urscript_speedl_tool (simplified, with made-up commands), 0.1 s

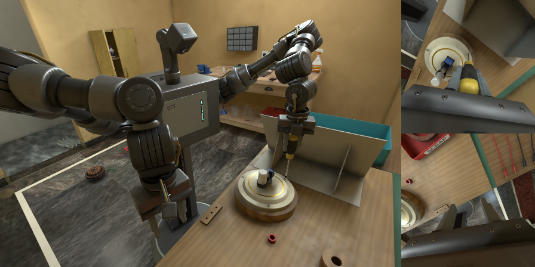R -99 387 289, 1 100 -1, -82 0 -57, 56. L 300 406 591, 0 100 0, 95 0 -31, 29. Base. Camera 634, -3 48 88, 100 7 0

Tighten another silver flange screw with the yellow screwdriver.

right: speedl(in_tool([0.000, 0.000, 0.000, 0.00, 0.00, 0.00]), a=5)
right: rq_move(126)
left: speedl(in_tool([0.005, -0.003, 0.000, 0.00, -0.01, 2.19]), a=5)
left: rq_move(255)
set_base([0.000, 0.000, 0.00])
